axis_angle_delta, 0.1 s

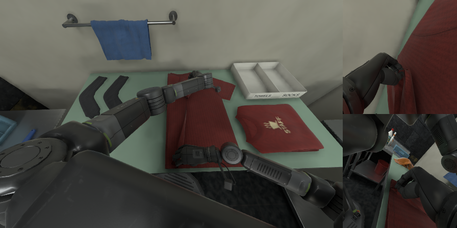R 182 35 30, -19 46 -87, -25 83 50, 0, tips 14 50 120, 22 50 124, 3 56 125, -13 49 121, -28 51 109. L 701 100 36, 18 46 -87, -98 -1 -20, 0, tips 17 -47 121, 21 -59 126, 4 -55 125, -12 -51 122, -28 -53 109. Base. Head 20 54. Camera 78 24 578, 52 20 -83, 34 -94 -1

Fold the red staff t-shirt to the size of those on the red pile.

right position: -0.1 0.4 0.7; rotation: -0.86 -0.29 -0.42 1.4; thumb: 0.4 1.6 -0.9; index: -0.2 -1.2 -0.5; middle: 0.1 -0.8 -0.4; ring: 0.0 0.0 0.0; little: 0.0 0.0 0.0
left position: -0.2 1.0 2.2; rotation: -0.68 0.66 0.31 1.4; thumb: 0.1 -1.8 -0.9; index: -0.1 1.8 -0.7; middle: 0.0 0.8 -0.4; ring: 0.0 0.0 0.0; little: 0.0 0.0 0.0
base: 0.0 0.0 0.0
